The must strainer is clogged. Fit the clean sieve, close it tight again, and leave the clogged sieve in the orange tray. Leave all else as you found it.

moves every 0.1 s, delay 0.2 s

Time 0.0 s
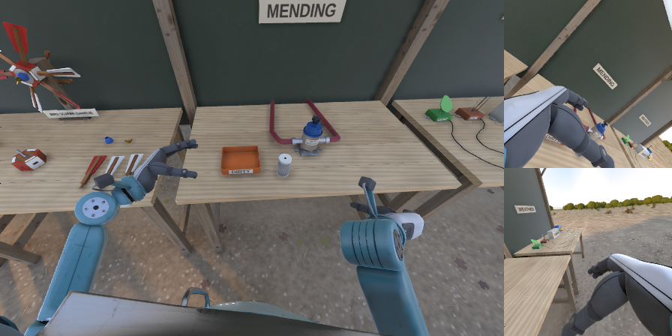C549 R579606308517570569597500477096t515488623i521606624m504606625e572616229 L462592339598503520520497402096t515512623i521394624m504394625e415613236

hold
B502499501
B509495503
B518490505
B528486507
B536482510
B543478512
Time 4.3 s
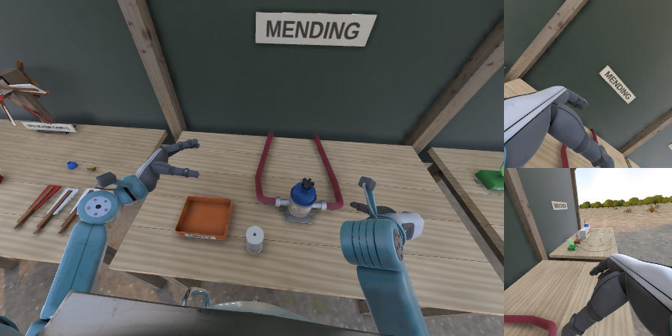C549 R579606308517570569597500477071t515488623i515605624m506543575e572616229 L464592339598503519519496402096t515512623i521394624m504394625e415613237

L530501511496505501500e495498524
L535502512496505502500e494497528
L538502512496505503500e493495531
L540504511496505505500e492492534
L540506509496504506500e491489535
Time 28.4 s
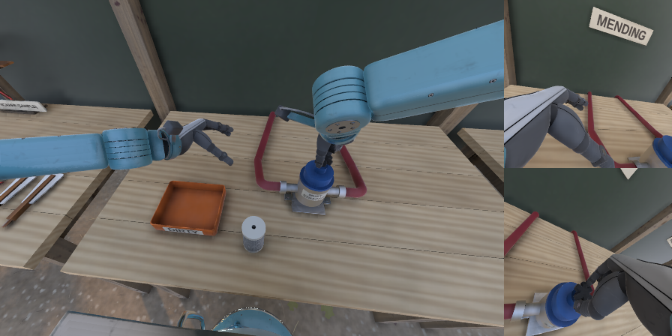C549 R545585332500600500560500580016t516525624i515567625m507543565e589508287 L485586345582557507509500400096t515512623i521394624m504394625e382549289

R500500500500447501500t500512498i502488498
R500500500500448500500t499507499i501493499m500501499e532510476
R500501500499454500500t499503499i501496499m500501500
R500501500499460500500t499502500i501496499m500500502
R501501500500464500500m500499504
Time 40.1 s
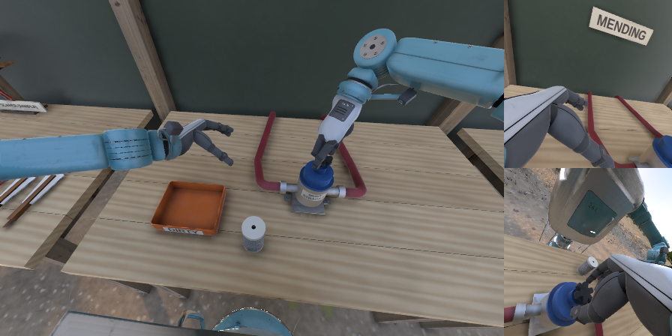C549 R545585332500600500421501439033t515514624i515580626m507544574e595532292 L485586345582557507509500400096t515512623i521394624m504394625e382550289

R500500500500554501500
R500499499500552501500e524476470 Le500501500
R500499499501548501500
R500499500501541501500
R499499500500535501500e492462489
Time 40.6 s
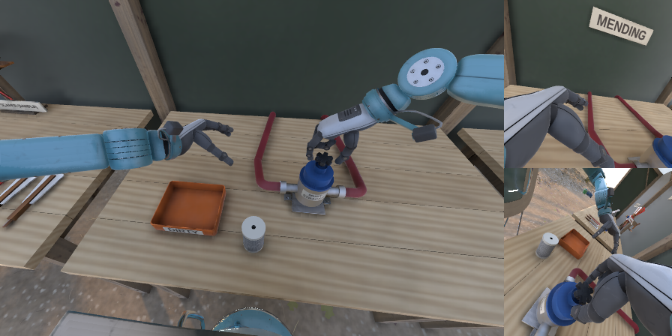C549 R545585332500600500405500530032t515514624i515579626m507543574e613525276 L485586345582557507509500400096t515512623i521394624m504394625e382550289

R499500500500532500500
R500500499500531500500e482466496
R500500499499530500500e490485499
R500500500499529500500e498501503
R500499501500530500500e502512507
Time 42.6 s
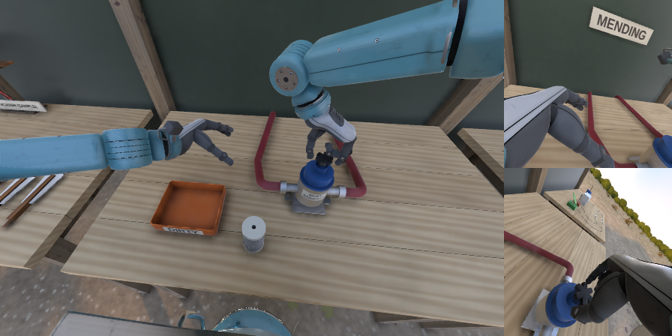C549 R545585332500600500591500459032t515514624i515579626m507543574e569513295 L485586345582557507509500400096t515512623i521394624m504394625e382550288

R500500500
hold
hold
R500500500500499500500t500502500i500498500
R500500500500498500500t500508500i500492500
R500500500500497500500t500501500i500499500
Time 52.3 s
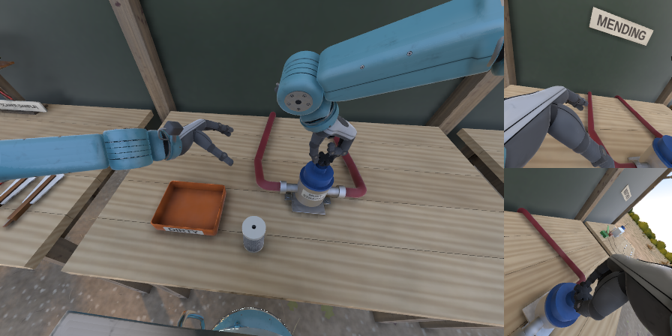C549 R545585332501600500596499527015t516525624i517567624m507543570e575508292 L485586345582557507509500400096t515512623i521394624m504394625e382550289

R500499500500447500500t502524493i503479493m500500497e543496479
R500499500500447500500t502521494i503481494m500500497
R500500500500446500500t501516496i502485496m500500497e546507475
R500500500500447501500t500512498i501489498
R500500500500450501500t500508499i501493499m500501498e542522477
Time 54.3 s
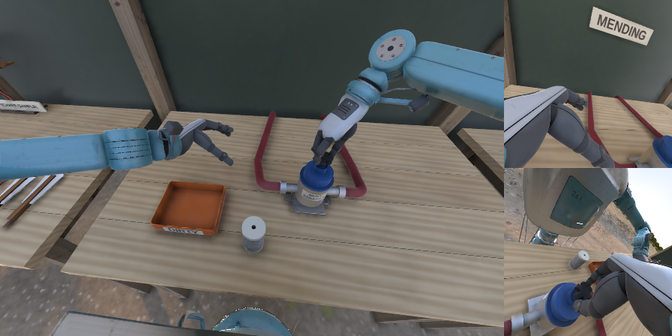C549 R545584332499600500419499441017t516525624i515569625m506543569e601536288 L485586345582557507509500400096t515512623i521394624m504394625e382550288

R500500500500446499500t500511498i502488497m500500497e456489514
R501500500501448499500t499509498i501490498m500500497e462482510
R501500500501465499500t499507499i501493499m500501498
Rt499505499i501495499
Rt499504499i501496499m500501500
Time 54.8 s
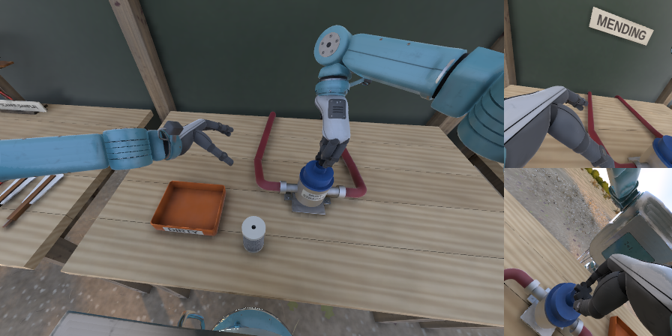C549 R544584332499600499499499400016t516525624i515568625m506544565e579533299 L485586345582557507509500400096t515512623i521394624m504394625e382550289

Rt499504499m500500502
Rt499503499i500497499m500499503
Rt500502500i500498500m500500501
R501500500500501500500t500501500i500499500m500500498
R500500500500502500500t500499500i500501500m500500498
R500500500500502500500t500498500i500502500m500500499
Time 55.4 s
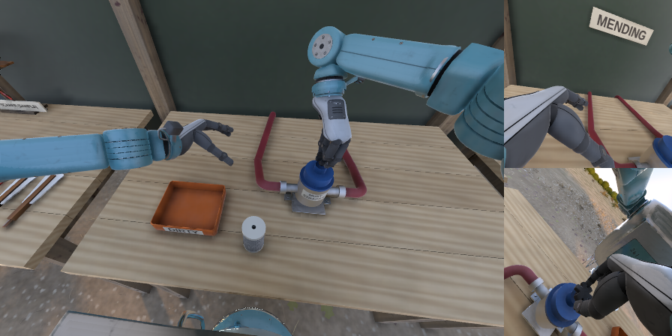C549 R545584332500600500504500400017t515524624i515568625m506544567e577532299 L485586345582557507509500400096t515512623i521394624m504394625e382550289

R500500500500503500500t500497500i500503500
R500500500500505500500i500503500
R500500500500516500500t501492500i500508500m500500503e508498498
R500501500500534500500t501491500i500510500m500500506
R501500500500548500500t501492500i500509500m500500506
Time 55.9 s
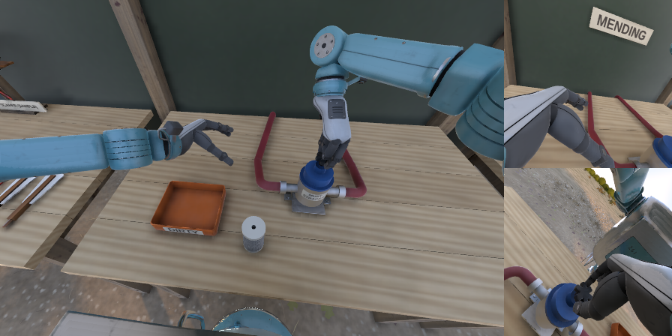C549 R545584332500600500497500400023t514520625i515572625m506544565e578532298 L485586345582557507509500400096t515512623i521394624m504394625e382550289

R501500500500554500500t500498500i500503500m500500505e544499483
R500500500500555500500t500501500i500499500m500500504
R500499500500555501500e547492473
R500499500500555501500
R500499500500555501500i500499500e540487467
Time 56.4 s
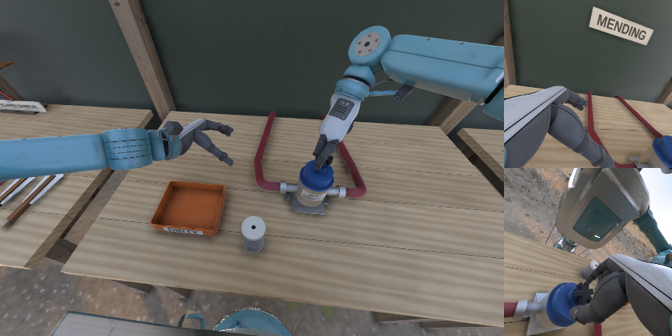C549 R545585332501600500427501431034t515513625i515581625m506544573e595531292 L485586345582557507509500400096t515512623i521394624m504394625e382550288

R500500500501554501500
R500500500501553500500e524476469
R500500499501549501500
R499499499500541501500e502466482
R499499500500535501500
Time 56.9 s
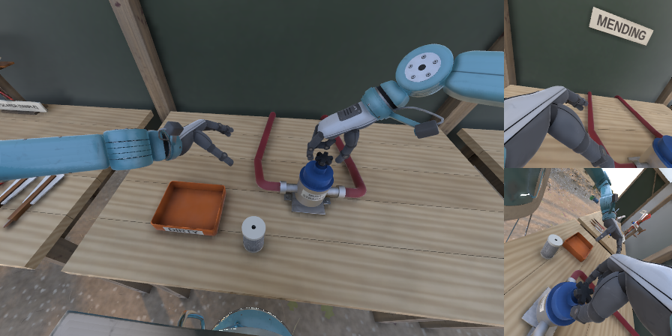C549 R545585333501600500403501522033t516514625i515579625m506544574e613524276 L485586345582557507509500400096t515512623i521394624m504394625e382550289

R500499500500532500500
R500500499500531500500e483467495
R500500499500530500500e488483499
R499500500500529501500e497500503
R500500501500531501500e502512507
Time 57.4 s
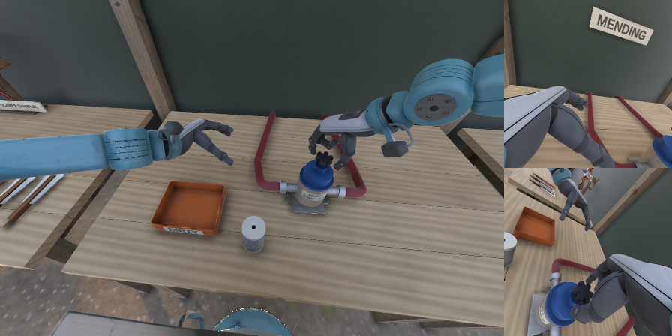C549 R545585332501600500436500577033t516514625i515579625m506544574e609505270 L485586345582557507509500400096t515512623i521394624m504394625e382550289

R500500502500540500500e499518515
R500499502500549500500
R499499501501554500500
R499500500501555500500
R500500500500555500500e453493526
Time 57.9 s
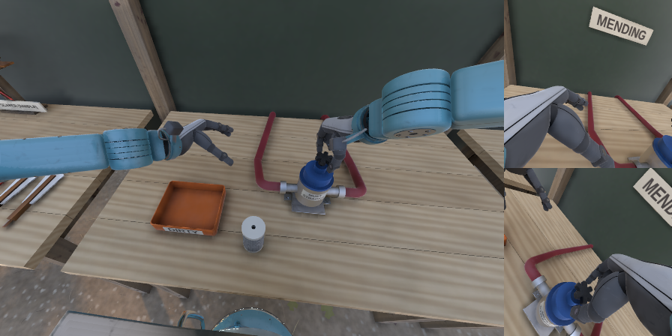C549 R545585332500600500497500600033t516514625i515579625m506544574e606508275 L485586345582557507509500400096t515512623i521394624m504394625e382550289

R500500500499555500500
R500500500500555499500
R500501500500555499500e460506518
R500500500500555500500
R500500500500555500500
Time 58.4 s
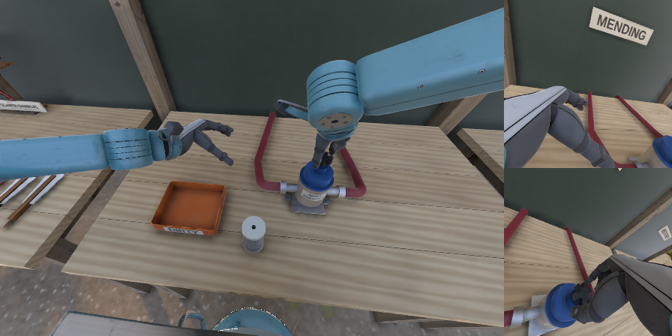C549 R545585332500600500582500557033t516514625i515579625m506544574e584507289 L485586345582557507509500400096t515512623i521394624m504394625e382550289

R500500500500554500500e472511511
R500500500500550500500
R499499500500532500500
hold
R500501500500502500500
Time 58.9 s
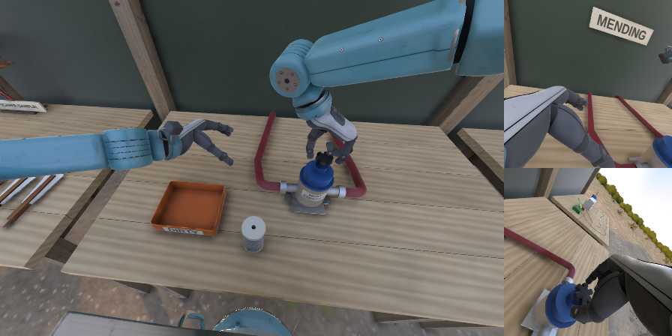C549 R545584332500600500593500464033t516514625i515579625m506544574e569512295 L485586345582557507509500400096t515512623i521394624m504394625e382550289

hold
hold
R500500500500498500500t500506500i500494500
Rt500511500i500489500
R500499500500497500500t500508499i501493499m500500499
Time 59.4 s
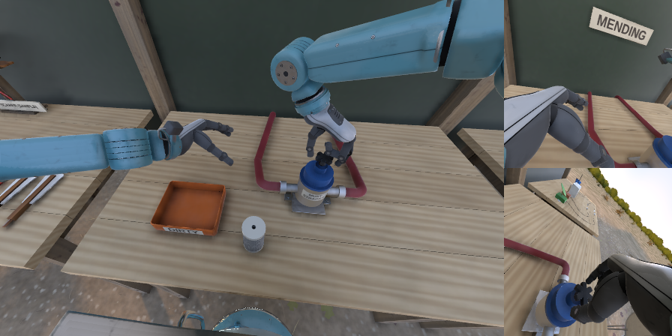C549 R545585332500600500589500454033t516514625i515579625m506544574e568514296 L485586345582557507509500400096t515512623i521394624m504394625e382550289

R501500501500495500500t499500500i500498500m500500501
R501500501500491500500t499502499i500496499
R500500500500485500500t501514497i502485497m500500498
R500500500500470500500t501519496i502481495
R500499500501455500500t501513497i502487497m500500497e515483490
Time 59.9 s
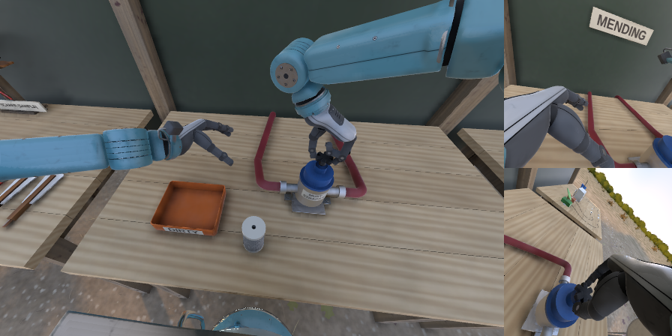C549 R545585332500600499592500462022t515520624i515572625m506544574e569513295 L485586345582557507509500400096t515512623i521394624m504394625e382550289

R501499500501448500500m500500497
R501499500500446500500t501514497i502486497m500500497
R500499501500446500500t501516496i502485496m500500497e532489484
R500499501500447500500t501517496i502484496m500500497
R500500500500447500500m500500497
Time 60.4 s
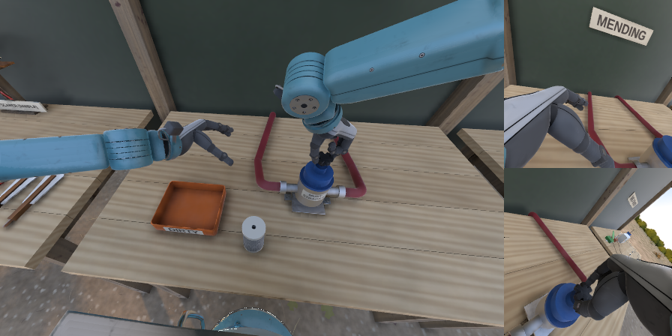C549 R545585332500600500593500537017t516524624i516567625m506544570e578507290 L485586345582557507509500400096t515512623i521394624m504394625e382550289

R500500500500446500500i502485496m500500497e546503477
R500500500499446500500t500514497i502487496m500500497
R500500500499447500500t499510498i501490497m500500497
R500500500500450500500t499508499i501492498m500501498e542522477
R500500499500453501500t500506499i501493499
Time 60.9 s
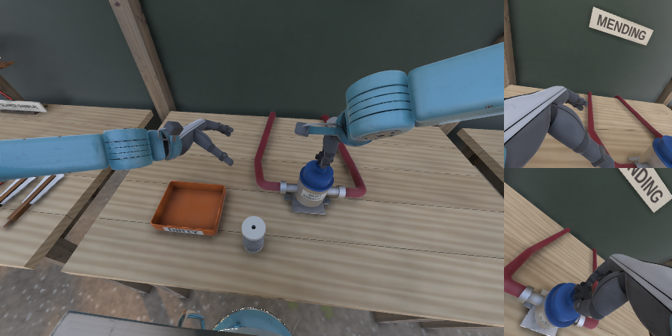C549 R545585332501600500522500598016t516525624i515567625m507544565e600506279 L485586345582557507509500400096t515512623i521394624m504394625e382550289

R501500499499457500500
R500500500500461500500t499505499i501493499m500500501
R500500501500463500500t499503500i501494499m500500502e513524498
R500500500500463500500t499502500i501495499m500499503e513538503
R500500500500461500500i500496499m500499504e508546508
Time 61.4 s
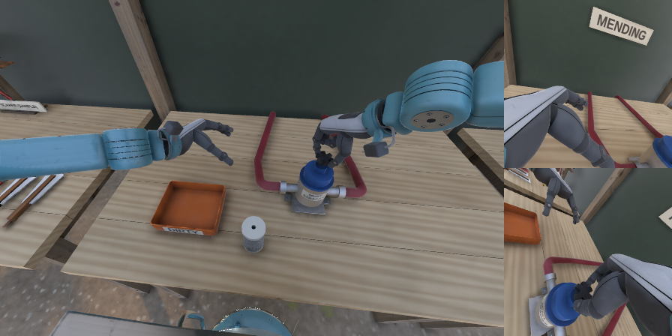C549 R545584332500600500443500582017t516525624i515569626m507545563e614515270 L485586345582557507509500400096t515512623i521394624m504394625e382550288

R501500500500459500500t499501499i500497499m500499504
R501500500500454500500m500500504
R500500500500449500500i501497500
R500500500500446500500t499503500i501493499
R500500500500445500500t499508499i502489498m500500499
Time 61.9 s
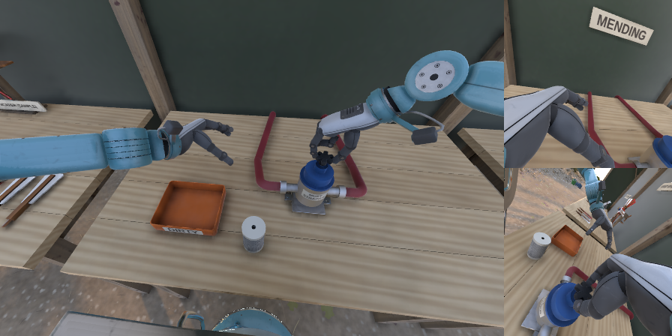C549 R545584332500600500403500525017t516524624i515569625m507543569e616532275 L485586345582557507509500400096t515512623i521394624m504394625e382550289

R500500500501445499500t500510498i502488497m500500497e457504532
R500500500501446499500t499507499i501490498e454496529
R500500500500446499500t500505499i501492498m500500497
R501500500500446499500t500504499i501494499m500501498e453496521
R501500500500446499500t499503499i501495499m500501500e456488515
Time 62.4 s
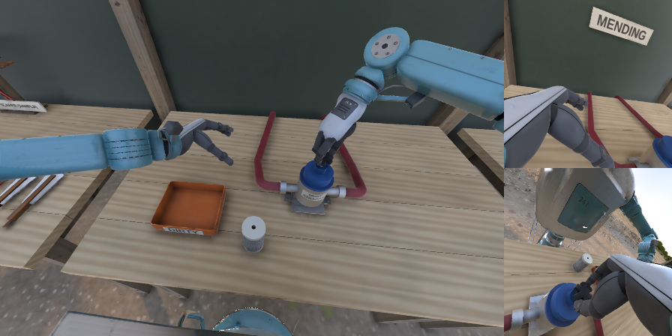C549 R544584332499600500425500434017t515524624i515568625m507544567e597537292 L485586345582557507509500400096t515512623i521394624m504394625e382550289

R501500500501448499500i501496499m500500502e462479510
R501500500500465499500t499503500m500499503
hold
Rt500507499i501492499
Rm500501499
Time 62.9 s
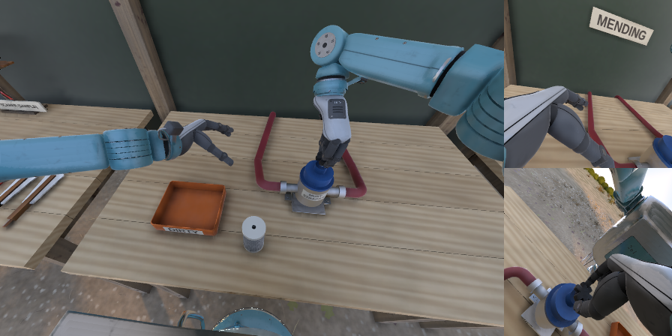C549 R545584332500600499503499400018t515523624i515568625m507544568e577532299 L485586345582557507509500400096t515512623i521394624m504394625e382550289

R501500500500500500500t501505499i501494499m500501498
Rt501504499i500495499
Rt501503500i500496499m500500501
Rt500502500i500498500m500500501
R500500501500501500500t500501500i501500500
R500500501500502500500t500499500i500501500
R500500500500503500500i500501500
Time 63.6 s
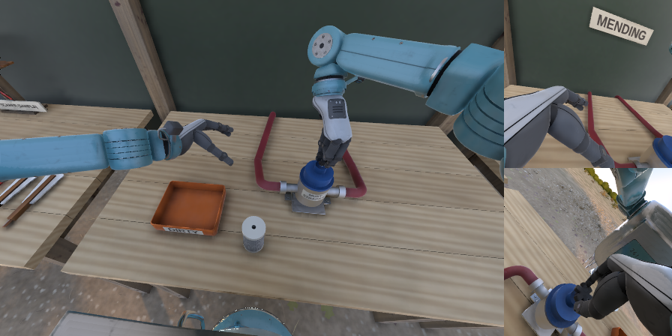C549 R545584332500600499505499400018t514523625i515568626m507544568e577532299 L485586345582557507509500400096t515512623i521394624m504394625e382550289

R500500500500504500500t500497500i500502500
R500500500500505500500t501497500i501503500m500500499
R500500500500515500500t501492500i500509500m500500502e509499497
R500501500501535500500t502490499i500512499m500499504
R500500500501550500500t501494500i499510499m500499505e538498487
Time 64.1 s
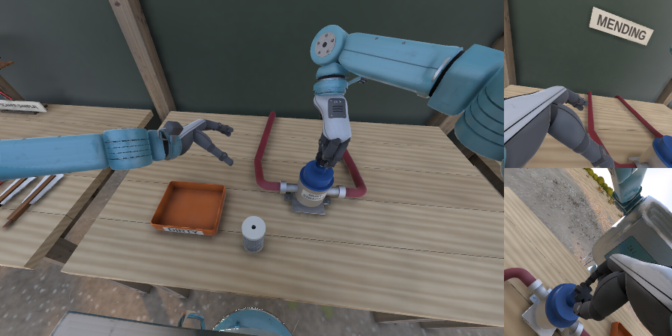C549 R545584332500600499492499400026t514518625i516574626m507544568e578532299 L485586345582557507509500400096t515512623i521394624m504394625e382550289

R501500500500556501500t501499500i500502500m500500504
R500499500500557501500t500502500i500498500e549495476
R500500500500557501500i500497500
R500499499500557501500m499500501e546489467
R500499499500557501500
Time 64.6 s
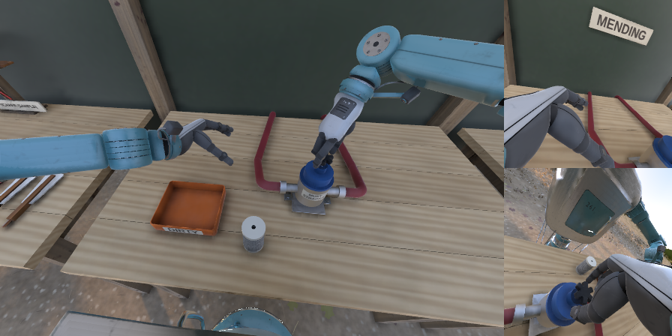C549 R545584332501600500419501441033t515514624i515580625m507544573e596531291 L485586345582557507509500400096t515512623i521394624m504394625e382550288

R500499499500555501500m500500501
R500500500500552501500e522476470
R500500500501548500500
R499499500501540500500
R498499499500532501500e490463490
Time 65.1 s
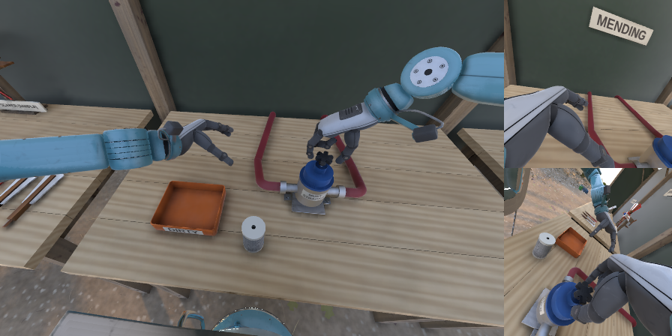C549 R545584332501600500406501535032t515514624i515580625m506544574e614523275 L485586345582557507509500400096t515512623i521394624m504394625e382550289

R499500500500528501500
R500500500500528501500
R500499499499528501500e481474498
R500499499499528500500e492492501
R500500501500529500500e500507506
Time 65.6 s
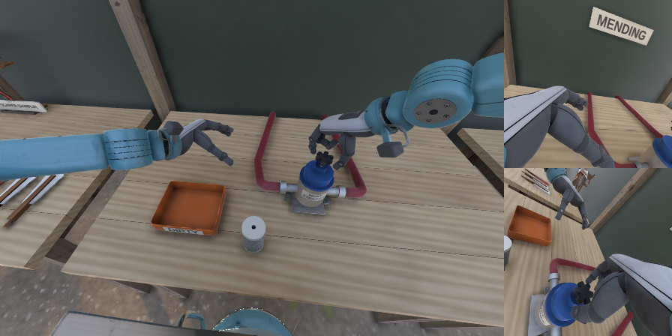C549 R545584332500600500439500580032t515514624i515580625m506544574e607503270 L485586345582557507509500400096t515512623i521394624m504394625e382550289

R500500502501530500500e503514509
R500500501501539500500e499521517
R500500501500550500500e485515525
R500499501500556500500
R499500500500557500500
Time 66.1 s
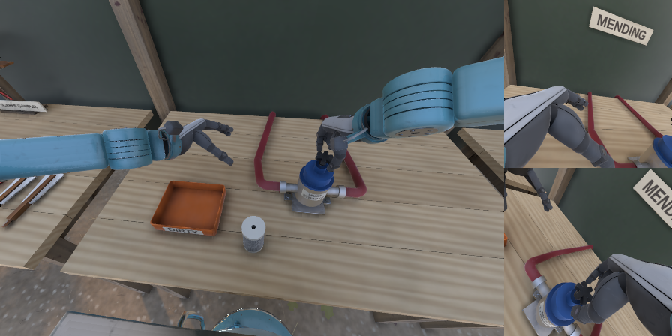C549 R545584332500600500496500600032t515514624i515580625m506544574e606506274 L485586345582557507509500400096t515512623i521394624m504394625e382550289

R499500500500557500500e452496526
R500501500500554499500
R500500500500536499500
R500500499500515499500
R500500499500503500500
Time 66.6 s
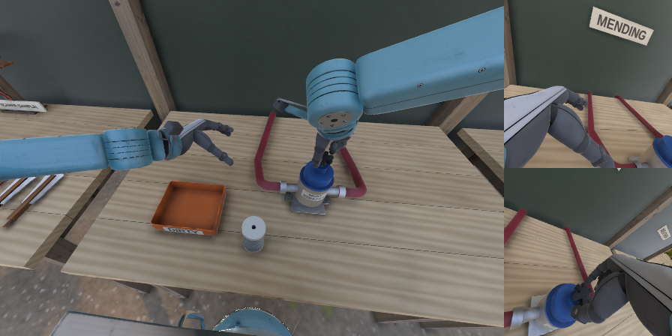C549 R545584332500600500580500559032t515514624i515580625m506544574e586506287 L485586345582557507509500400096t515512623i521394624m504394625e382550289

hold
R500500500
Rt500505500i500495500
R501500500500499500500t500510500i500489500
R500500500500497500500t500511500i500488500
R500500501500496500500t500510500i500488500
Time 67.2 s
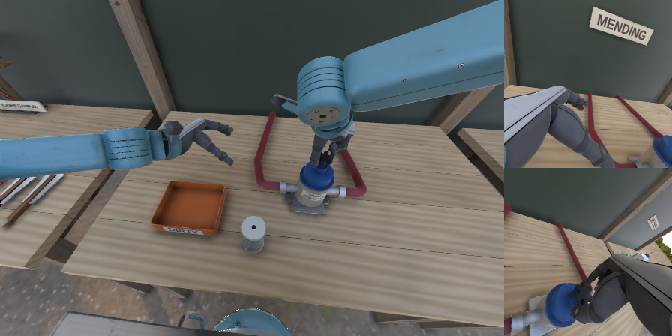C549 R545584332500600500584500554031t515515624i515578625m506544574e583507289 L485586345582557507509500400096t515512623i521394624m504394625e382550289

R500500500500494500500t500500499i500498500
R500500500500490500500t500504498i501495498m500500497
R500500500500480500500i501496498e514496492
R500500500500466500500t499508499i501493498m500500497
R500499500500456500500i501493499m500500497
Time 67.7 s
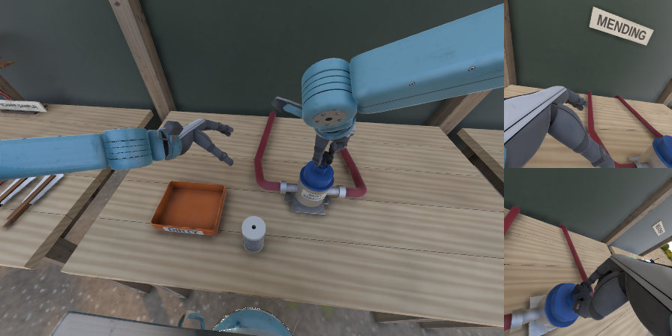C549 R545584332501600500576499565019t516522624i515569625m507544573e587506287 L485586345582557507509500400096t515512623i521394624m504394625e382550288

R500499500500453501500m500500497e541506478
R500499500500452501500i501492499m500500497
R500500500500452500500t500509498i501491498m500500497e538509475
R501500499500453500500t500507499i501492499m500500497
R501500499500456500500t501509499i501491498m500500497
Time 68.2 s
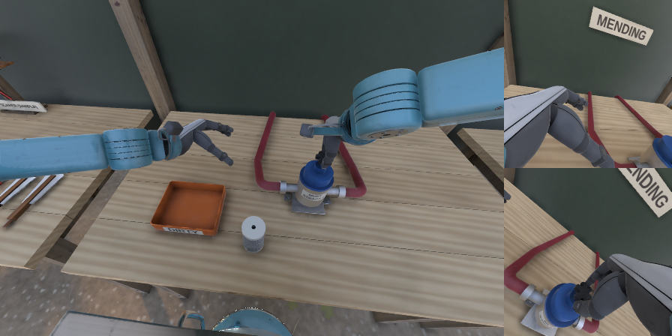C549 R544584332500600500516500599018t515523624i515568625m507544569e603509278 L485586345582557507509500400096t515512623i521394624m504394625e382550289

R501500500499458500500t500510498i501489497m500500497
R500501500499461500500t501511497i502487496
R500500501500463500500t501512497i502485496m500501498e513528500
R500499500500471501500t501514497i502485496
R501499500500484501500t501515496i502485496
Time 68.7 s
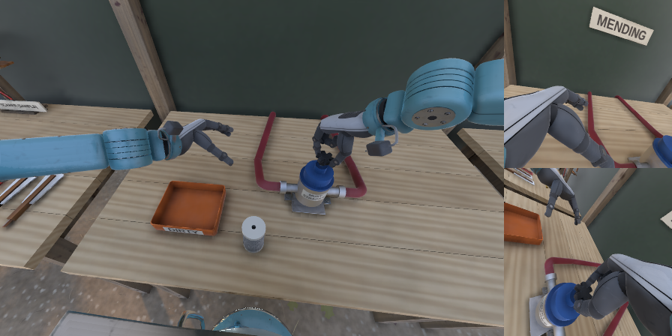C549 R545584332501600500441500581017t515524624i515568625m507544564e614514270 L485586345582557507509500400096t515512623i521394624m504394625e382550289

R500498500
Rt500510498i501489498
R500498499t500505499i500494499
R500499500
Rt501507499i501492498
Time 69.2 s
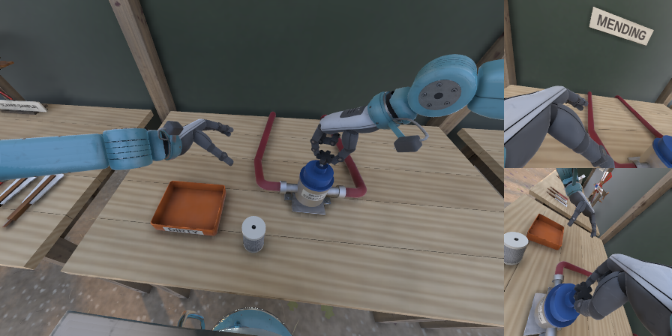C549 R545583332500600501422499562016t515525624i516567625m507545563e617522271 L485586345582557507509500400096t515512623i521394624m504394625e382550289

Rm500500501
hold
R500499500 L501500500
R501490499 L510500497
R503481499500501501500 L522500494
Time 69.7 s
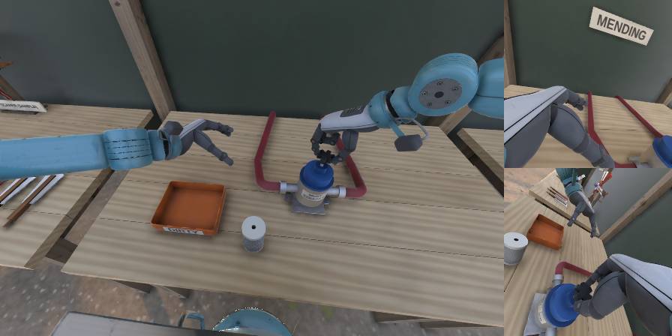C549 R545583332500600500422499562017t515524624i515567625m507545563e617521271 L485586345582557507509500400096t515512623i521394624m504394625e382550289

R513481496501508506500 L536500491
R526488493502516512500 L546501489500501500500e533510529
R536497490502521516500 L552500487e540511531
R539503489501522518500 L554500487e545510531
R539508488499522519500 L554501487e549511528
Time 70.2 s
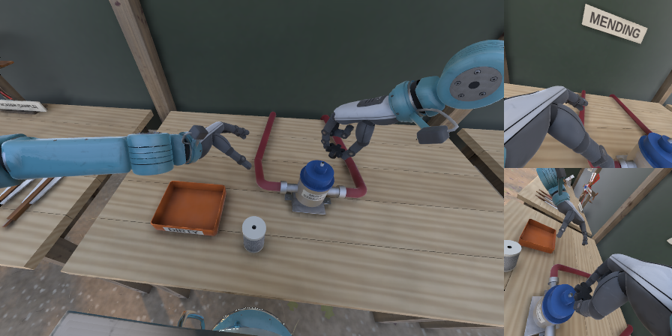C549 R550576331492600502430492571017t515524624i515567625m507545564e623522263 L499586342582557506508500400096t515512623i521394624m504394625e391553297

R539509488498522520500 L554501487500501500500e552510524
R539508488496522520500 L551501487e550509518
R539508488495522520500 L547500488e547507514
R539509489494521520500 L537500490
R539509489494520521500 L526501493500501501500
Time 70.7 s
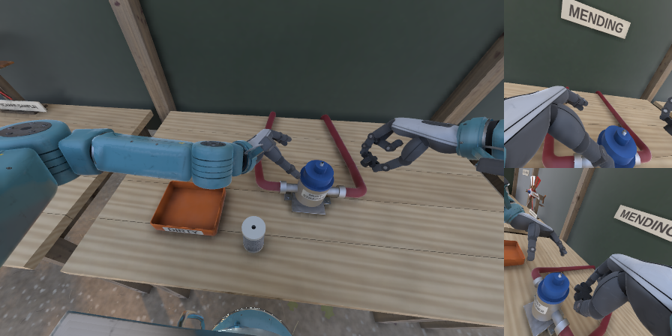C549 R569579325460591511469476592017t515524624i515567625m507545564e634536236 L526587335582558505507500400096t515512623i521394624m504394625e417559310

R539508489493519521500 L514500497
R539509488492519521500
R536509489491517520500
R532508490492515518500
R525506493493511515500
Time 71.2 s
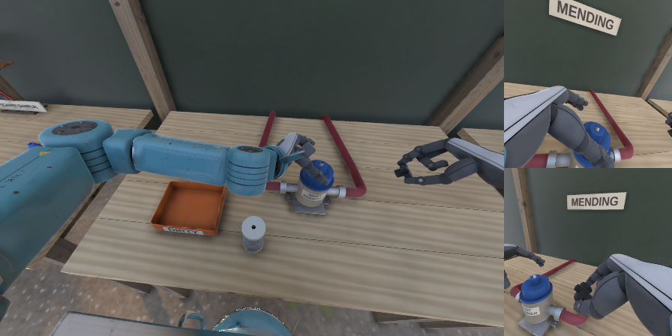C549 R588583319434572521513484598017t515524624i515567625m507545564e634546215 L539587332581558505506500400096t515512623i521394624m504394625e429560313

R518504495495508511500
R510502498497504506500
hold
R500500500
hold
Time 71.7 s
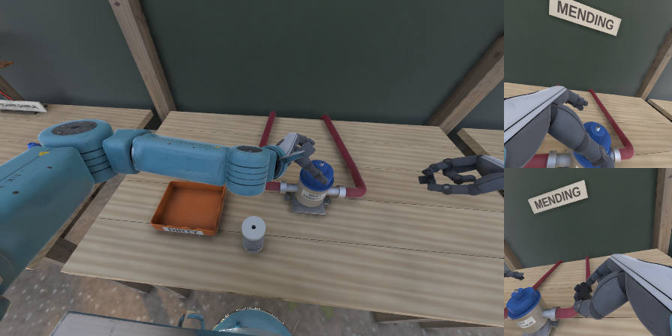C549 R600585316423557527533500594017t515524624i515567625m507545564e632550208 L538587332581558505506500400096t515512623i521394624m504394625e429560313

hold
L507513500t500498501i500502501m500502500
L513525501t500493501i500507501m500508500e512515497
Re499503499 L513527501t500489501i500511501m500512500e513516497
L509520501t500487500i500513500m500512500e509512497
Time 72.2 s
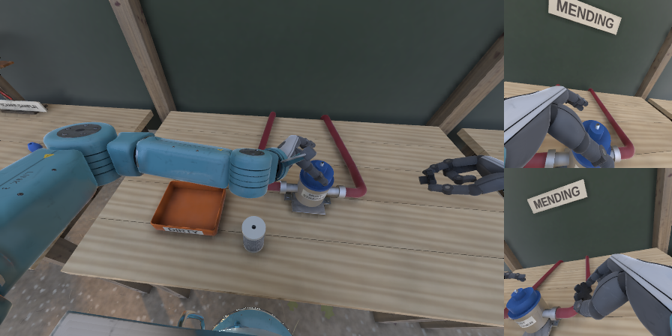C549 R600585315423557527533500594017t515524624i515567625m507545564e633550208 L540590332581558504506500400096t515511624i521396625m504395625e430562313

L505511500t500488500i500511500m500512500e505507498
L502504500t500488500i500511500m500512500e503503499
L501502500t500486500i500499500m500512500e501501500
Lt500495500i500502500m500501500e501501500
Lt500488500i500507500m500502500
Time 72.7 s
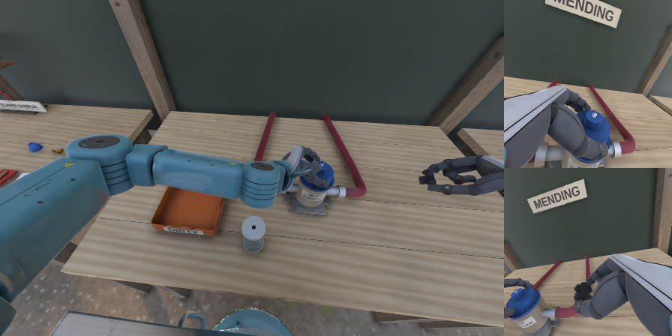C549 R600585316423557527533500594017t515524624i515567625m507545564e632550208 L544598332581558505506500400067t516494624i521412625m504412625e434567311

Lt500481499i499513500m500506499
Lt500479498i499514500m500507499
Lt500479498m500508499
Rt499508499i501493499
L500494500
Rt501507499 L500483500
L500468500e500480506
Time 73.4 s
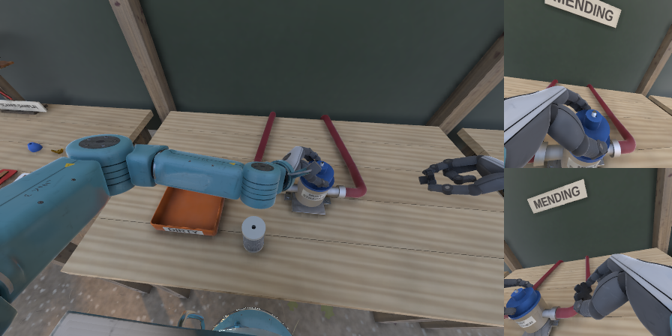C549 R600585315423557527533500594017t515524624i515567625m507545564e632550208 L544598332581558505506500400065t516492624i521412626m504412625e434567311

L500456500e500472508
L501452494500501499500e502470507
Rt500508498i501491498 L503457483500503500500e502473506
L506474471500506500500e506485503
L508499460500509500500e507502500
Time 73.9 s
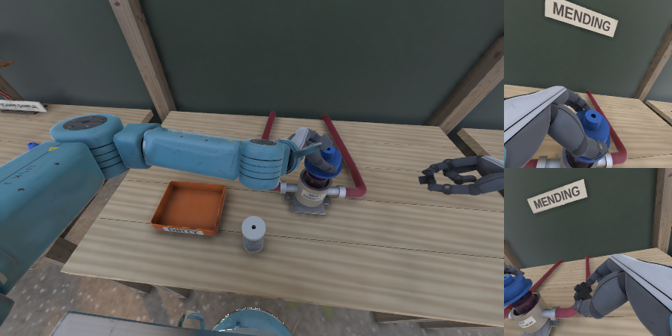C549 R600585315423557527533500594017t515524625i515567626m507545564e632550208 L544581331581558504505500400065t515492624i521412626m504412625e435557314

L509521457500510500500e508516497
L509532458500509500500e509524495
L508537461500508500500e509528494
L507541464500508500500e508530492
L507544467500507499500e507531490
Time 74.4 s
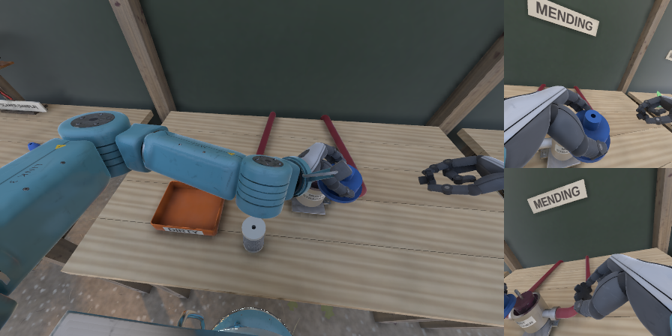C549 R600585316423557527533500594017t515524624i515567626m507545564e632550208 L548582312581558493491500400065t515492624i521413626m504412625e439559314

L506546471500506499500e505534487
L505546475500506500500e501542481
L504545480500505500500e498540479
L502539486500503500500e498528483
L501530493e499517488
